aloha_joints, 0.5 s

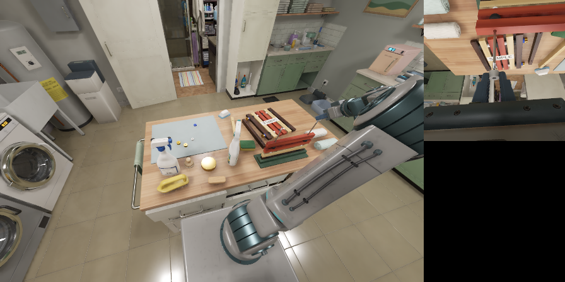R joints 85 30 24 87 26 50 -82, 399 -514 293, 60 -5 -80, -1 100 -7, 16. Torso joints 596. Base. Head -14 48. Camera 0 131 725, 65 -16 -74, -24 -97 0
[1.480, 0.516, 0.427, 1.520, 0.461, 0.864, -1.426, 0.15, 0.596, 0.000, 0.000, 0.000, -0.245, 0.838]

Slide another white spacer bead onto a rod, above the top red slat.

[1.482, 0.526, 0.430, 1.541, 0.466, 0.837, -1.442, 0.08, 0.596, 0.000, 0.000, 0.000, -0.245, 0.838]
